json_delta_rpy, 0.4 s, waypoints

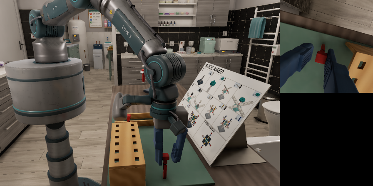R 238 -685 76, 0 0 -100, -92 40 0, 27. Base. Camera -20 -1060 413, 43 85 -31, 89 -46 -1

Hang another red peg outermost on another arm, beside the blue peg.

{"arm": {"position": {"x": -0.1, "y": -0.1, "z": -1.7}, "rotation": {"roll": -0.2, "pitch": -0.4, "yaw": 0.0}, "grip": 0.01}}
